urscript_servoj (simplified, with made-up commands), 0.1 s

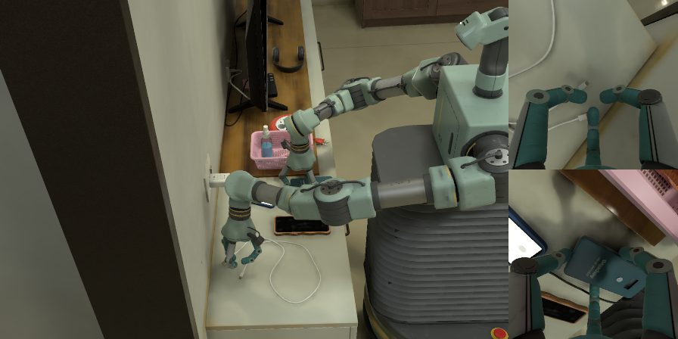R joints 48 40 -57 101 104 -122 -92, 466 -233 25, -3 2 -100, -100 -8 3, 75, tips 0 -43 145, 42 27 147, -36 24 147. L joints 77 2 -93 38 -144 100 78, 662 125 54, 11 29 -95, 34 89 31, 22, tips 0 19 132, 16 -9 133, -16 -9 132. Torso joints 50. Base. Camera 507 1217 1280, 6 -77 -63, -100 -2 -7
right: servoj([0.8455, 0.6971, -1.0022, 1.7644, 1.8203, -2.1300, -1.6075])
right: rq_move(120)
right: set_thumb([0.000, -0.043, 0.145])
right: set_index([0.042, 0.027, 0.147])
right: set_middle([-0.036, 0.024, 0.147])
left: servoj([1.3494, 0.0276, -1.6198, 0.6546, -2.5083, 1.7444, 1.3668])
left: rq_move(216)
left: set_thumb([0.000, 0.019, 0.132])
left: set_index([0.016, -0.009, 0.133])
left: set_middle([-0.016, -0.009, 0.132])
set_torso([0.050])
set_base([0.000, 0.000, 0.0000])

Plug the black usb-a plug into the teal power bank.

right: servoj([0.8284, 0.6903, -0.9957, 1.7478, 1.7977, -2.1159, -1.6311])
right: rq_move(146)
right: set_thumb([0.000, -0.031, 0.142])
right: set_index([0.027, 0.019, 0.145])
right: set_middle([-0.020, 0.015, 0.143])
left: servoj([1.3495, 0.0281, -1.6198, 0.6559, -2.5085, 1.7445, 1.3673])
left: set_index([0.016, -0.009, 0.132])
left: set_middle([-0.016, -0.010, 0.132])
